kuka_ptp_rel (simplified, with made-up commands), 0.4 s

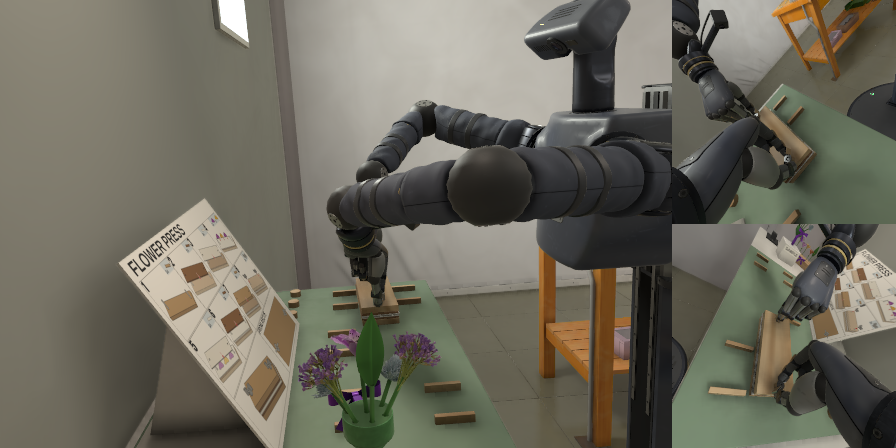R joints 113 44 -123 112 111 -32 -17, 477 -93 61, -1 0 -100, 32 95 0, 3, tips 12 33 124, 16 58 125, 6 45 62, -10 43 56, -22 41 51. L joints 99 38 -106 100 126 -54 -57, 469 62 61, 0 0 -100, 24 97 0, 2, tips 18 -35 124, 16 -60 125, 7 -45 63, -10 -42 56, -22 -42 51. Torso joints 640. Base. Camera 486 1042 423, 5 -98 -21, -100 -3 -8

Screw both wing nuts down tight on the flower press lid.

R: PTP_REL {A1 2.67, A2 0.09, A3 -2.31, A4 6.53, A5 -27.17, A6 1.14, A7 40.33}
R: GRIP(0.0)
L: PTP_REL {A1 -3.01, A2 -5.13, A3 3.74, A4 -8.43, A5 4.83, A6 -13.89, A7 -18.13}
L: GRIP(0.0)
L: SET_thumb({thumb_x -2.6, thumb_y 0.4, thumb_z 0.1})
L: SET_ring({ring_x 0.5, ring_y -1.5, ring_z -0.6})
SET_torso({t1 -1.0})
